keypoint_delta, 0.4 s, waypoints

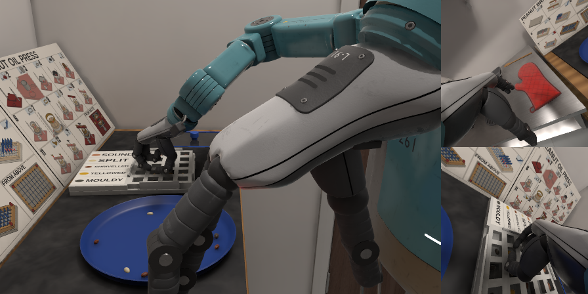R -144 360 794, -5 100 3, -88 -5 47, 4, tips 18 33 106, 18 61 108, 7 44 71. L 32 155 189, 0 100 0, 98 0 21, 96, tips 15 12 123, 21 -106 124, 4 -106 125. Base. Camera 391, 0 35 94, 100 0 0

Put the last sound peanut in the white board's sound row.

R504477480505501499495500499t500500499i500500500m499500503 B500500500
